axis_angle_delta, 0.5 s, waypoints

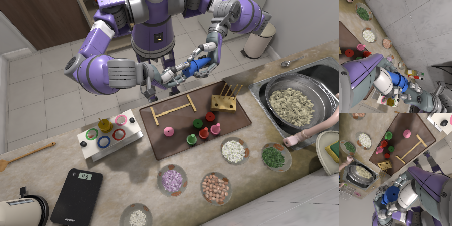R 465 -30 397, -17 99 -1, -13 -3 -99, 47, tips 16 13 124, 23 76 126, 5 74 126, -10 43 56. L 460 4 400, 20 -98 -6, -71 -19 67, 32, tips 13 -24 123, 24 -69 125, 7 -71 125, -10 -43 56. Base. Camera 806 -199 855, -42 13 -90, 34 94 -2

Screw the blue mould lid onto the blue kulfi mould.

right position: 0.1 0.0 0.0; rotation: 0.19 -0.98 0.00 20.2; gripper: 2.7; thumb: 0.4 4.7 -1.6; index: -0.1 -2.4 -0.7; middle: 0.0 -2.3 -0.9; ring: 0.0 -0.2 0.5
left position: 0.0 -0.1 0.0; rotation: -0.18 0.98 -0.01 40.0; gripper: 1.7; thumb: 0.4 -3.9 -1.6; index: -0.2 2.0 -0.6; middle: -0.1 2.3 -1.0; ring: 0.0 0.0 0.0
base: 0.0 0.0 0.0
